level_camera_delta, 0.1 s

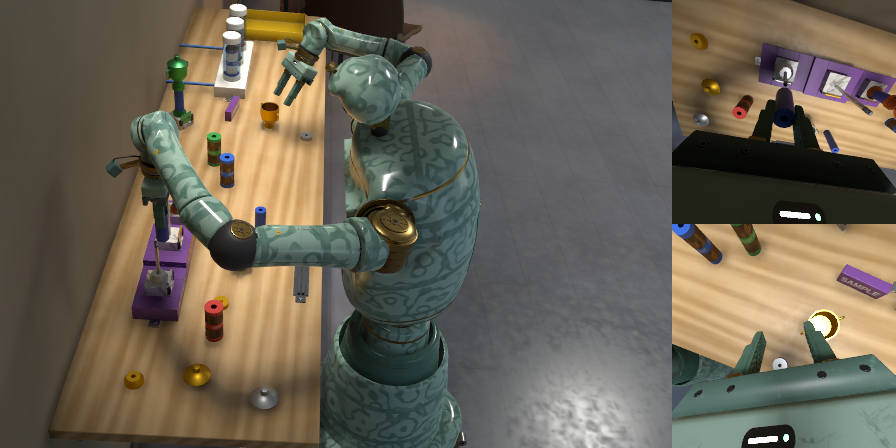R -57 1121 1936, -44 86 -26, -50 0 86, 54. L -277 1019 1224, 0 100 0, 0 0 100, 25. Base. Camera 1259, 6 63 77, 100 -9 0

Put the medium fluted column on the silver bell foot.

R500500500 L490504500500500500490 B500500500
